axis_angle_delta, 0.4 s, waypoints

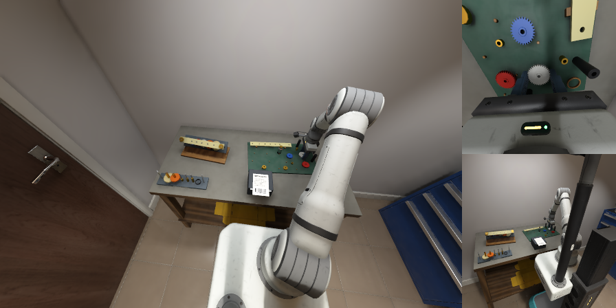R 634 -191 29, 0 0 -100, 100 -1 0, 44. Base. Head 8 51. Camera -1 160 746, 63 8 -77, 13 -99 0

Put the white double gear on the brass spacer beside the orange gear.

position: 0.1 0.0 0.5; gripper: 3.3
base: 0.0 0.0 0.0
head: -0.1 0.0
